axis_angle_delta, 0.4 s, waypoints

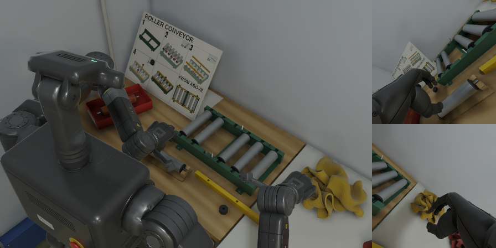R 392 -409 138, 26 -13 -96, 95 -15 28, 26, tips 15 26 124, 23 67 126, 6 67 126, -10 40 66, -21 39 59. L 364 34 104, 26 26 -93, -96 9 -25, 44, tips 15 -17 124, 24 -76 125, 6 -76 125, -10 -41 66, -22 -39 59. Base. Camera -247 -435 1026, 58 36 -73, 54 -84 1

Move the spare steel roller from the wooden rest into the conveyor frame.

right position: 0.0 0.0 0.0; gripper: 2.6; thumb: 0.0 -0.1 0.0; index: 0.0 0.0 0.0; middle: 0.0 0.0 0.0; ring: 0.0 0.0 0.0; little: 0.0 0.0 0.0
left position: -0.2 -0.5 -1.1; rotation: -0.28 0.14 0.95 1.9; gripper: 4.4; thumb: 0.0 0.0 0.0; index: 0.0 0.0 0.0; ring: 0.0 0.0 0.0; little: 0.1 0.0 0.0
base: 0.0 0.0 0.0
